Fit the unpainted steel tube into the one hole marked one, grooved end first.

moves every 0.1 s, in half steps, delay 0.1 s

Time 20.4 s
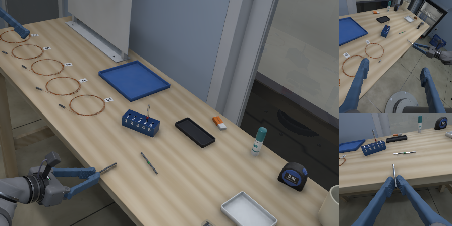C536 R475688431569534564568500427005e440638311 L404638505574557464470479407124e295544531

R513460510
hold
hold
hold
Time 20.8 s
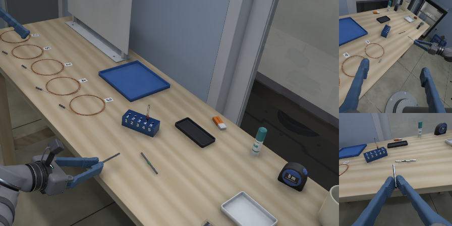C536 R477682432569534564568500427005e441636311 L404638505574557464470479407124e295544531

hold
R502494512507506514500
R506490522513510527500
R508486532518514536500e514498528
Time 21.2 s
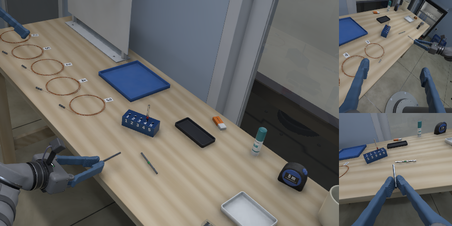C536 R477681433569535564567504426005e441637311 L404638505574557464470479407124e295544531

R509486534521516539500e515498530
R509484534520518541500
R509484534520518541500
R509484534520518541500
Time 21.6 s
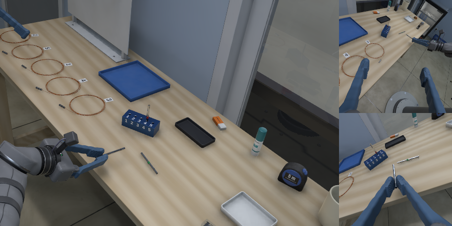C536 R479679439566543562557526422005e443636316 L404638505574557464470479407124e295543531

R509484534522520542500
R509484534520520541500
R509484534520520541500
R509484534520520541500
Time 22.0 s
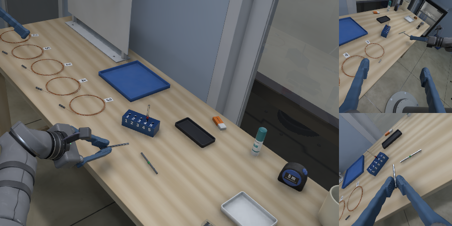C536 R480676444561551560539546420005e445637321 L404638505574557464470479407124e295543531

R509484534518522540500
R509484534519524538500
R509484536517524537500
R509484534516526539500
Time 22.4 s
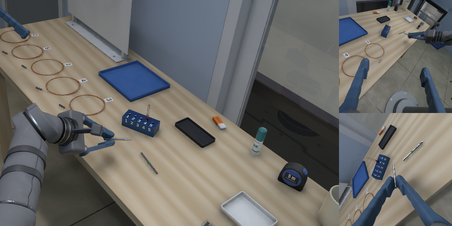C536 R482674450556558559517561423005e447637327 L404638505574557464470479407124e295543531

R509484534516526539500
R509484534514526538500
R509484534514526538500
R509482534514528538500
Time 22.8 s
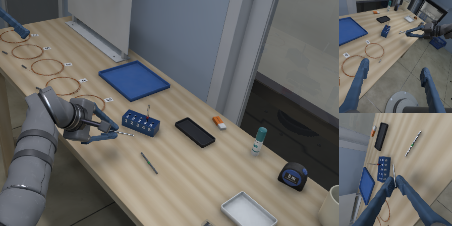C536 R484671456551565556492568428005e448638335 L404638505574557464470479407124e295543531

R509482534514528538500
R507484535513530536500
R508484534511530535500
R508484534511532535500
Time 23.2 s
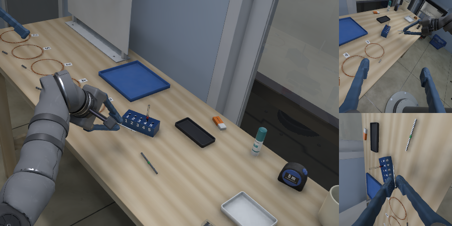C536 R485669461545572553466569436005e449637343 L404638505574557464470479407124e295543531

R509484534511532537500
R509484534509532536500
R509484534509532536500
R509482534508534534500
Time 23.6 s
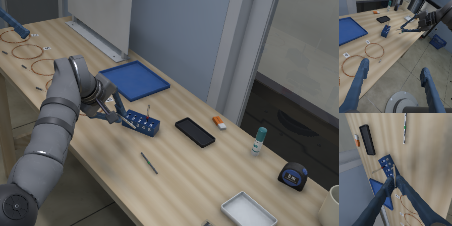C536 R487666467539577550441563449005e449636353 L404638505574557464470479407124e295543531

R508484534508534534500
R508482534508534534500
R508482534508534534500
R509482534506536533500
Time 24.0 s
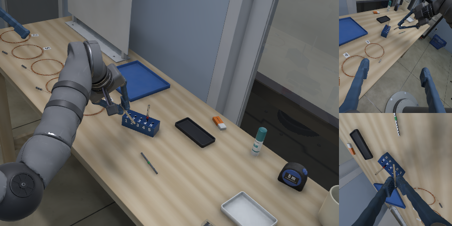C536 R488663472532582547422551464005e449633362 L404638505574557464470479407124e295543531

R509484534504536532500
R509484534504538532500
R509484534502538531500
R508482534502538531500
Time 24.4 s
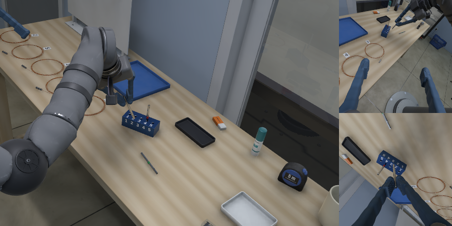C536 R489661478526587543408535483005e449628372 L404638505574557464470479407124e295543531

R508482534502538531500
R508484534501538529500
R509484534499538528500
R508490532499536528500
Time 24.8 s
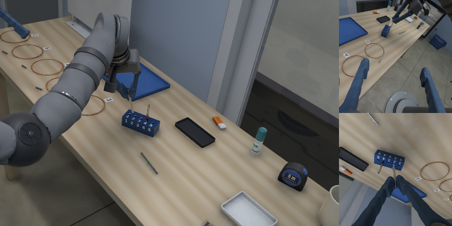C536 R491658484519591538402518504005e448621383 L404638505574557464470479407124e295543531

R507494529500534526500
R508498527501534524500
R508500527499532523500
R506516522499526519500
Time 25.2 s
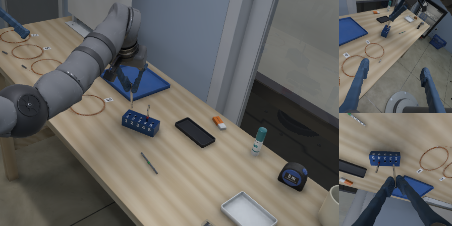C536 R492657489511593535403503523005e445613393 L404638505574557464470479407124e295543531

R502532516499518513500
R501532507
hold
R502508501500502500500
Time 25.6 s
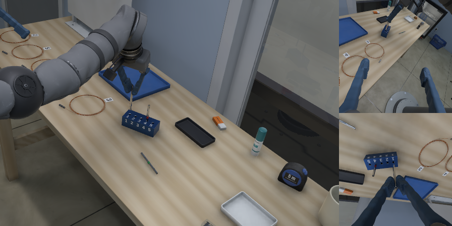C536 R493661491508594533406496533005e441608400 L404638505574557464470479407124e295543531

hold
hold
hold
R499506502
R499514502
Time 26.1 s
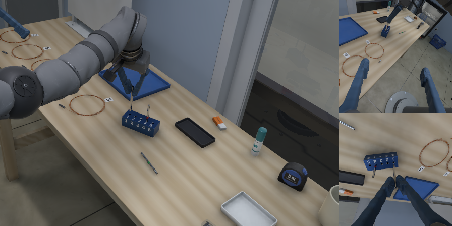C536 R493662491508594533406496534005e441608400 L404638505574557464470479407124e295544531

R497518501
R499518502
R499514502
R499512502
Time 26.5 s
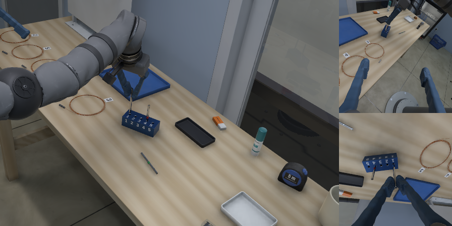C536 R493664491508594533406496534005e441609401 L404638505574557464470479407124e295544531

R501512503
R501510503
R501510503
R500508500
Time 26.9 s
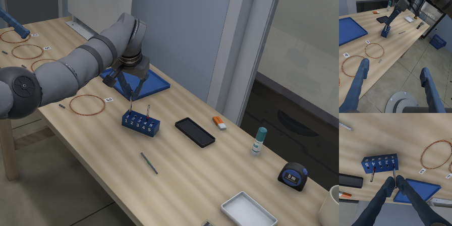C536 R493666492508594533406496534005e440609402 L404638505574557464470479407124e295544531

R500508500
R500508500
hold
hold
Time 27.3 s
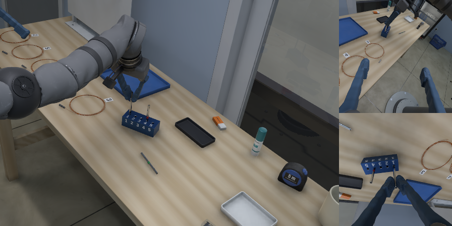C536 R493667492508594533406496533005e440609402 L404638505574557464470479407124e295544531

hold
hold
R500508500
R501518498
R501524498
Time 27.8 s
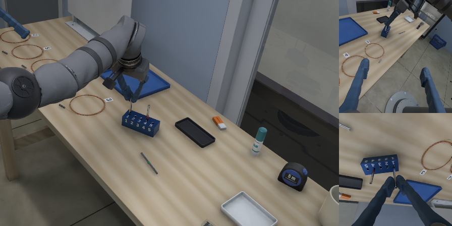C536 R493668492508594533406496533005e440610402 L404638505574557464470479407124e295544531

R501526498
R500524500
R500520500
R500516500
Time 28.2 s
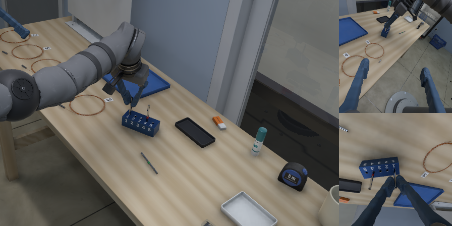C536 R493672492508594533406496533005e439611402 L404638505574557464470479407124e295544531

R500512500
R500510500
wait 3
R500510500499500502510
R500510500499500502508
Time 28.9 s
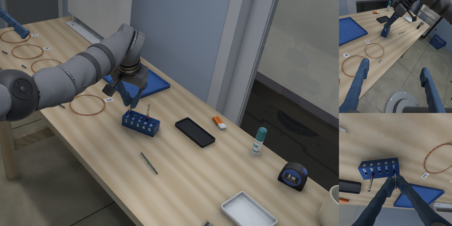C536 R493673492508594533406496533005e438611402 L404638505574557464470479407124e295544531

hold
hold
hold
hold
